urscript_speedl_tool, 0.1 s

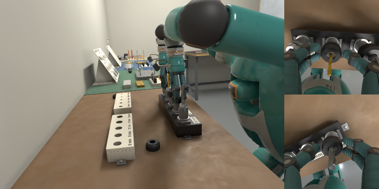R 96 212 921, 0 100 0, 33 0 94, 45, tips 0 -32 145, 12 31 146, -12 30 147. L 113 212 690, 2 100 -3, -8 3 100, 45, tips 0 32 145, 12 -31 146, -12 -31 147. Base. Camera 1175, -2 27 96, 100 7 0

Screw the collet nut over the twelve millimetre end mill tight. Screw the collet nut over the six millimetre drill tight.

speedl(in_tool([-0.005, 0.001, -0.001, 0.01, -0.01, -2.07]), a=5) # right
rq_move(162) # right
set_thumb([0.000, 0.000, 0.000]) # right
set_index([0.000, 0.000, 0.000]) # right
set_middle([0.000, 0.000, 0.000]) # right
speedl(in_tool([0.001, -0.005, 0.002, -0.02, -0.08, -2.07]), a=5) # left
rq_move(162) # left
set_thumb([0.000, 0.000, 0.000]) # left
set_index([0.000, 0.000, 0.000]) # left
set_middle([0.000, 0.000, 0.000]) # left
set_base([0.000, 0.000, 0.00])
